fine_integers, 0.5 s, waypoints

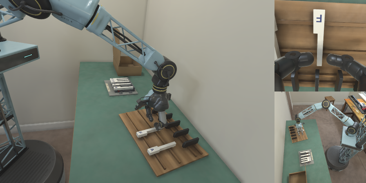R 889 29 67, 1 0 -100, -59 81 0, 22, tips 0 -24 158, 30 125 157, 0 22 160, -30 122 159. Base. Camera 879 -593 555, -12 87 -47, 98 18 10
88915,2912,6737,-9745,29770,27,2228,0,-2391,15777,3034,12472,15671,0,2166,15971,-3034,12240,15909,0,0,0

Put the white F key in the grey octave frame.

89048,3076,3601,-9752,29766,24,2180,0,-2282,15773,3034,12512,15728,0,2134,15976,-3034,12514,15647,0,2,4
